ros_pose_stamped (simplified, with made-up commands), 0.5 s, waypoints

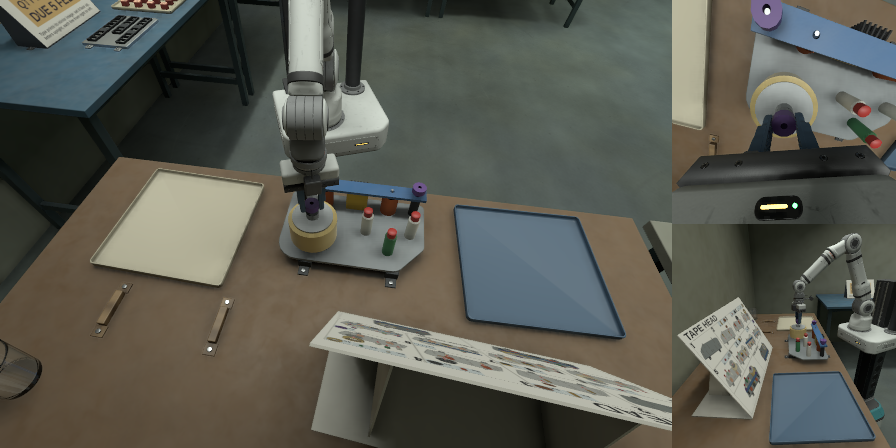R 497 -111 156, 0 0 -100, 3 100 0, 30. Base. Camera 980 -186 721, -59 16 -79, 24 97 2
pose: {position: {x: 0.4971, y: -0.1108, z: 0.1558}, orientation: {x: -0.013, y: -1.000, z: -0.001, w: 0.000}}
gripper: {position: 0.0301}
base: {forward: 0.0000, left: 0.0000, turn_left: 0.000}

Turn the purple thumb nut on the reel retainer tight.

pose: {position: {x: 0.4967, y: -0.1107, z: 0.1543}, orientation: {x: 0.045, y: -0.999, z: -0.001, w: 0.001}}
gripper: {position: 0.0451}
base: {forward: -0.0002, left: 0.0000, turn_left: 0.000}
